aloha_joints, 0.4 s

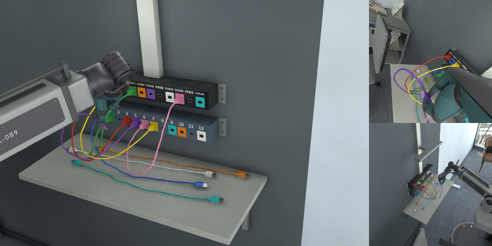R joints 18 98 35 40 -88 -59, 578 -34 273, -10 17 -98, 69 72 5, 0, tips 16 38 122, 16 62 122, 7 32 70, -8 29 64, -17 31 56. Torso joints 688. Base. Camera -254 -810 820, 76 45 -46, 49 -87 -5
[0.317, 1.713, 0.035, 0.700, -1.542, -1.028, 0.00, 0.016, 0.038, 0.122, 0.016, 0.062, 0.122, 0.007, 0.032, 0.070, -0.008, 0.029, 0.064, -0.017, 0.031, 0.056, 0.688, 0.000, 0.000, 0.000]

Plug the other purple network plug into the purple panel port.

[0.287, 1.741, 0.046, 0.687, -1.419, -1.269, 0.01, 0.018, 0.059, 0.112, 0.019, 0.039, 0.114, 0.007, 0.033, 0.071, -0.008, 0.029, 0.062, -0.016, 0.031, 0.058, 0.688, 0.000, 0.000, 0.000]
